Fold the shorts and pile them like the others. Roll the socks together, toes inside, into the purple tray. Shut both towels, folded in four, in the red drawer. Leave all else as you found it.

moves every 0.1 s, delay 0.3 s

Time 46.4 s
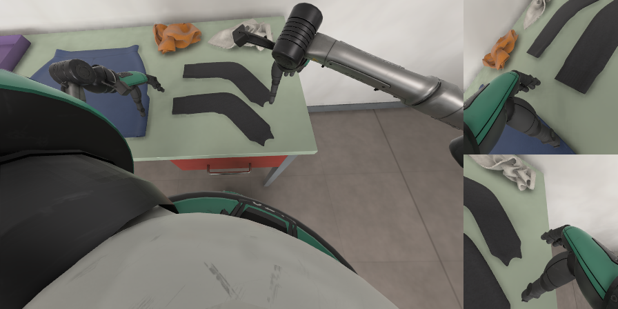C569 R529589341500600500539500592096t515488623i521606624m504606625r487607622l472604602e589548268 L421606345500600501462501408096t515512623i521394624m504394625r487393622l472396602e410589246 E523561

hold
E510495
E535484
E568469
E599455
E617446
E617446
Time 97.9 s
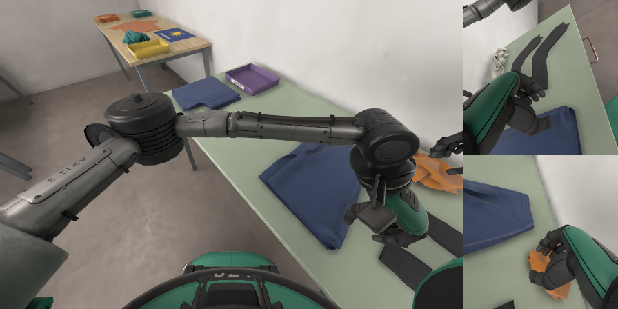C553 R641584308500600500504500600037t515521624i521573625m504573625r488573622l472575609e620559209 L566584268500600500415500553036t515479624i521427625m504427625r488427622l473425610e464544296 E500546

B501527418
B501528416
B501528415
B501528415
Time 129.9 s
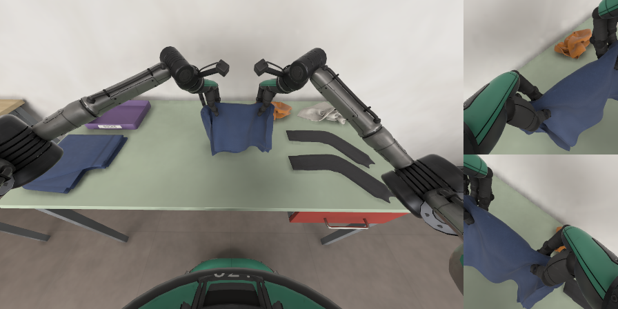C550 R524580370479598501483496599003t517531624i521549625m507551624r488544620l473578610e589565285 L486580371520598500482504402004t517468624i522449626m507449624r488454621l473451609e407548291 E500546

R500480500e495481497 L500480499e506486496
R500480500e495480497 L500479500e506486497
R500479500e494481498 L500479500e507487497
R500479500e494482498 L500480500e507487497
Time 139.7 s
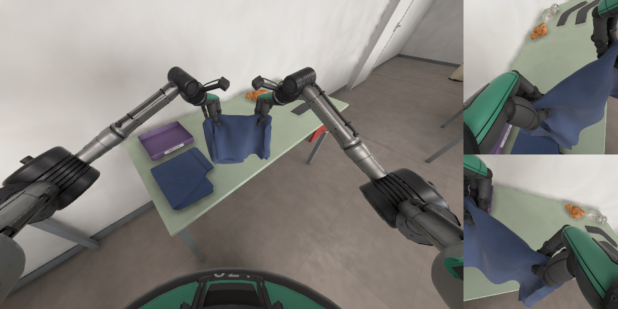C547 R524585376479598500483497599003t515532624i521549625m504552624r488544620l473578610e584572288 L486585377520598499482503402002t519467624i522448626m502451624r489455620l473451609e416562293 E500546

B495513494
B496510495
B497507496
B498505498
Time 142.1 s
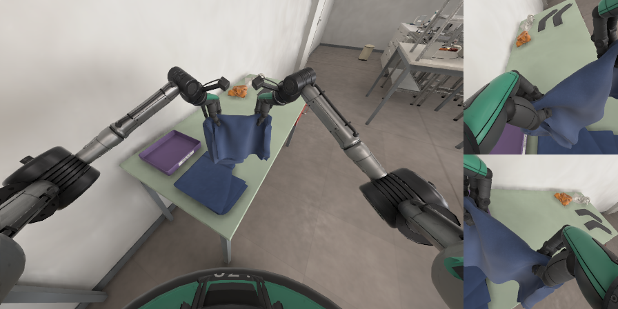C547 R525585376480598500483497599003t514532624i521549625m504552625r488544620l473578610e584572287 L486585377521598499482503402002t520467624i522448626m502451624r489456620l473451609e416562293 E500546

hold
hold
hold
hold
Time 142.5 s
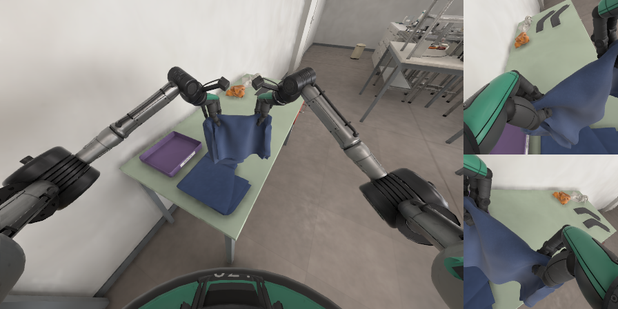C547 R525585376480598500483497599003t514532624i521549625m504552625r488544620l473578610e584571287 L486585377521598499482503402002t520467624i522448626m502451624r489456620l473451609e416562293 E500546

hold
hold
hold
hold
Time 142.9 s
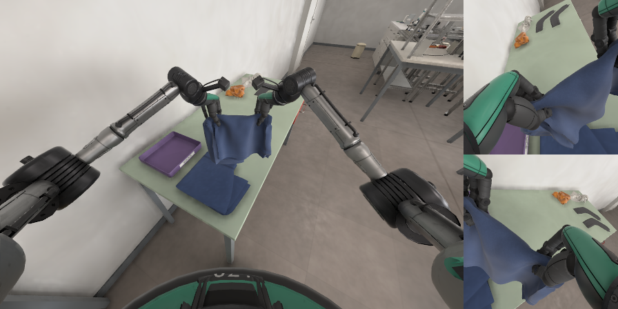C547 R524585376479598500483497599003t514532624i521549625m504552625r488544620l473578610e582571287 L486585377520598499482503402002t520467624i522448626m502451624r489456620l473451609e415562293 E500546

hold
hold
hold
hold
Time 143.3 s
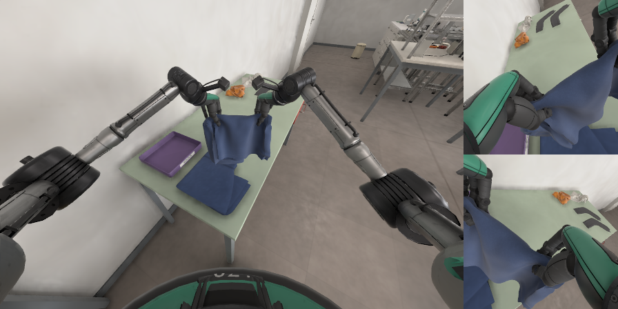C547 R524585376479598500483497599003t514532624i521549625m504552625r488544620l473578610e582571287 L486585377520598499482503402002t520467624i522448626m502451624r489456620l473451609e415562293 E500546

hold
hold
hold
hold
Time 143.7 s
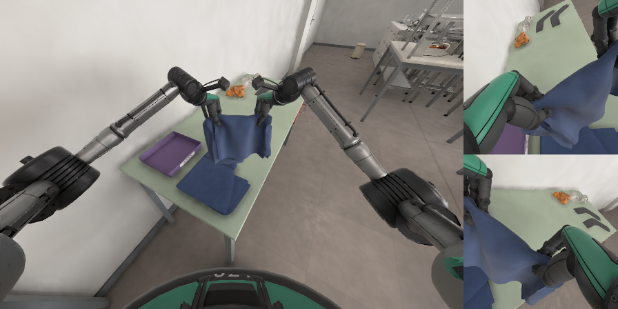C547 R524585376479598500483497599003t514532624i521549625m504552625r488544620l473578610e583571287 L486585377520598499482503402002t520467624i522448626m502451624r489456620l473451609e415562293 E500546

hold
hold
hold
hold
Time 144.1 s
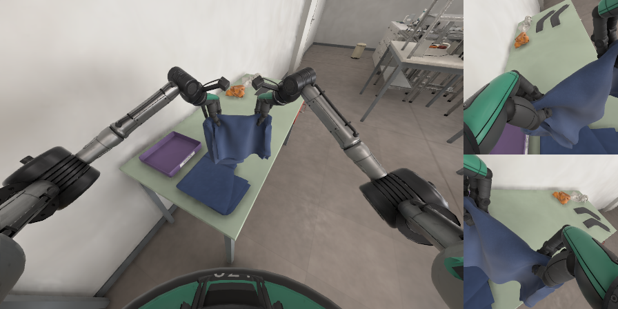C547 R524585376479598500483497599003t514532624i521549625m504552625r488544620l473578610e583571287 L486585377520598499482503402002t520467624i522448626m502451624r489456620l473451609e415562293 E500546

hold
hold
hold
hold
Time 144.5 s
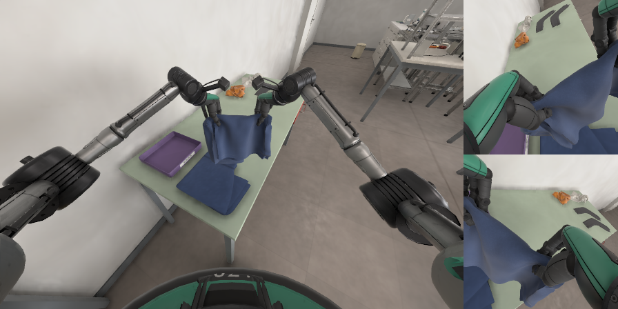C547 R524585376479598500483497599003t514532624i521549625m504552625r488544620l473578610e583571287 L486585377520598499482503402002t520467624i522448626m502451624r489456620l473451609e415562293 E500546

hold
hold
hold
hold
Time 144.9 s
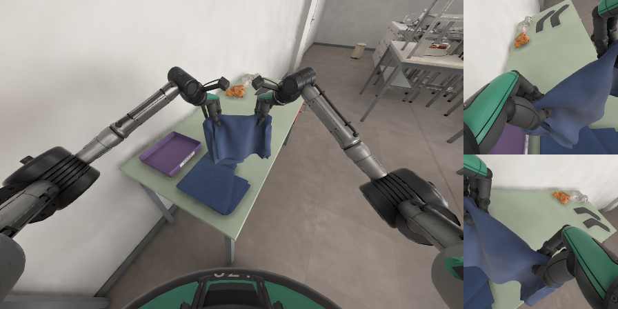C547 R524585376479598500483497599003t514532624i521549625m504552625r488544620l473578610e583571287 L486585377520598499482503402002t520467624i522448626m502451624r489456620l473451609e415562293 E500546

hold
hold
R499499500500502500500 L499499502500502500500
R498499500500504500500 L498499505500504500500
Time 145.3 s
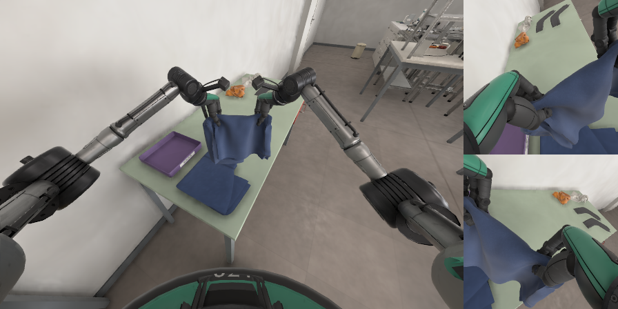C547 R524585376479598500483497599003t514532624i521549625m504552625r488544620l473578610e583571287 L486585377520598499482503402002t520467624i522448626m502451624r489456620l473451609e415562293 E500546

R496499500501506500500 L497499509501506500500
R495499501501507500500 L495499512501507500500
R495499501501508499500 L494498513501508499500
R494499501501509499500 L494498513501509499500
R493499501501509499500 L494499514502509500500
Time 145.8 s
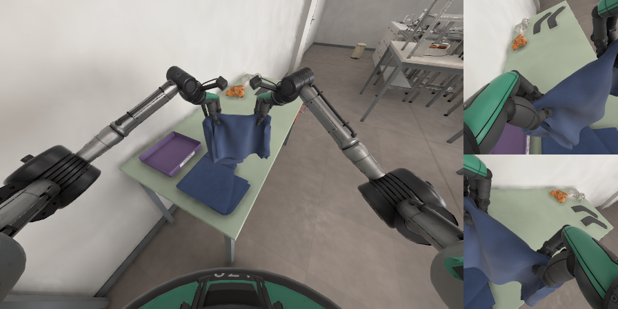C547 R524585377479598501488496599003t514532624i521549625m504552625r488544620l473578610e582572287 L485586379520598499477504403002t520467624i522448626m502451624r489456620l473451609e416561293 E500546

R493499501501509500500 L494499514502509500500
R493499501501509500500 L494499513501509500500
R493500501501509499500 L493499513501509500500
R493500502502509499500 L493499514502508499500
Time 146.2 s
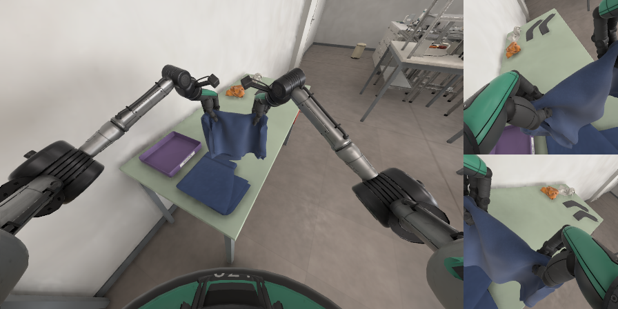C547 R521585378480598505501495600003t514532624i521549625m504552625r488544620l473578610e579572288 L483585385521598498465505407002t520467624i522448626m502452624r489456620l473451609e418560295 E500546

R491499503502509499500 L492499516502507499500
R489500503502509499500 L491500516502506499500
R489500503502509499500 L490499517502506500500
R490501503502509499500 L490500516502506500500
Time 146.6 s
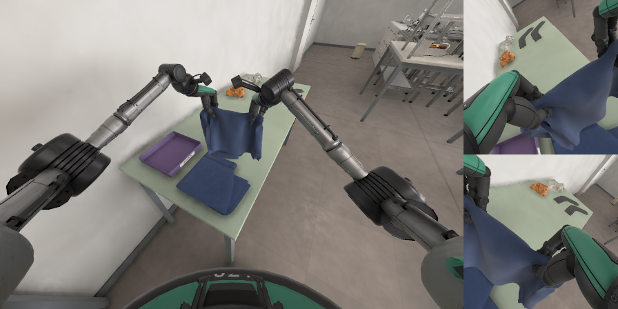C547 R518585379482598510514493599003t514532624i521549625m504552625r488544620l473578610e575573289 L481585391521598497453507412002t521466624i522447626m502452624r489456620l473451609e422557297 E500546

R491502502501509499500 L492501513502506499500
R493502499501508499500 L493502508502505499500
R495503496502507499500m501489494 L494503504503504500500
R496509492502504499500 L494508497503502500500
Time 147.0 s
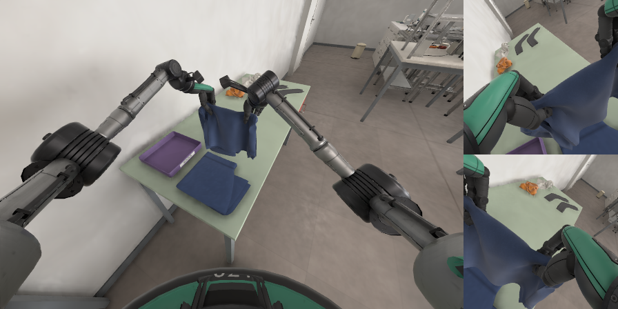C547 R513586380484598515526490596003t514532624i521549625m504552625r488544620l473578610e570573291 L477586398522598497445510417002t521466624i522447626m502452624r489456620l473451609e429553300 E500546

R495515489502502498500 L492514491502500499500
R494517486502500498500 L490517487502500499500
R493516485502500498500t507542478 L490516486502500499500
R494515485502500499500 L490515485502500499500
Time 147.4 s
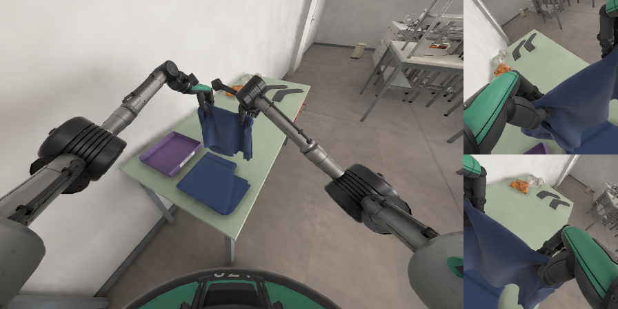C547 R510588380486597519535487593003t514532624i521549625m503552625r488544620l473578610e566574291 L476588399523597499440513421002t521466624i522447626m502452624r489456620l473451609e430552301 E500546

R494514484502500499500 L490513485502499499500
R494513484e504507493 L490512485502499499500
R493513484501500498500e504506494 L490512485502500499500
R493514484502500498500 L490513485502500499500e480511484
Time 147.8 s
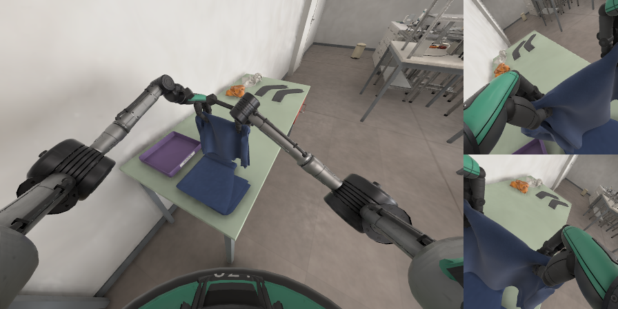C547 R507594375489597523536483592003t513533624i521549625m503552625r488544620l473578610e567579287 L473595394525597502440517422002t521466624i522447626m502452624r489456620l473451609e422561296 E500546

R493514484502499498500 L490513485502500499500
R494514484502499498500 L490513486503500498500
R494514484502500498500 L491513486503500498500
R494514485502500498500 L491514486503499498500
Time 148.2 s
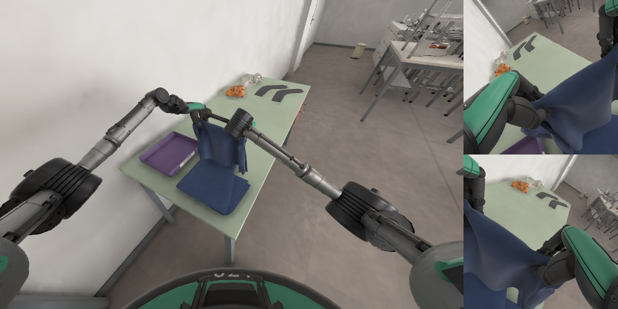C547 R504600369490596526535479591003t513533624i521549625m503552625r488544620l473578610e567582285 L469600388526596505440520422002t521466624i522447626m502452624r489456620l473451609e414567289 E500546

R494514485502500498500 L491514486
R495514486502500498500 L491513487502500499500
R495513488502500498500 L492511489502500499500
R497510491 L493508492502500499500
